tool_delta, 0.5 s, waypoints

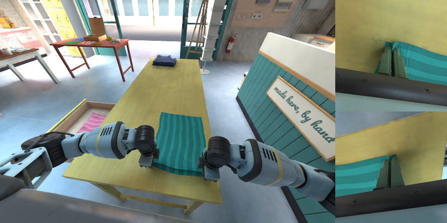R 168 554 183, 0 100 0, -15 0 -99, 2. L -80 554 232, 1 100 0, 15 0 99, 3. Base. Head 9 43. Camera 1369, 0 68 73, 100 0 0

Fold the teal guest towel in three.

R499525475499499500498 L498475474501500499502 B500500500
